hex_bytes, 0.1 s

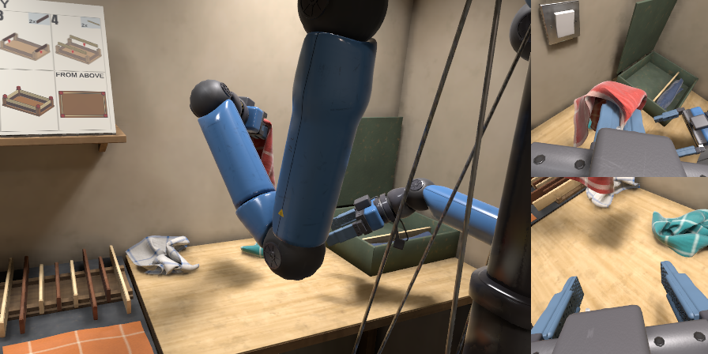R 186 404 1020, -83 53 19, 22 0 97, 94. L -4 170 1024, 42 38 83, 90 -3 -44, 7. Base. Camera 549, 1 26 97, 100 -5 0

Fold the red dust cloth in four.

8008008008008008000008558418197F383C81CEA8800800800
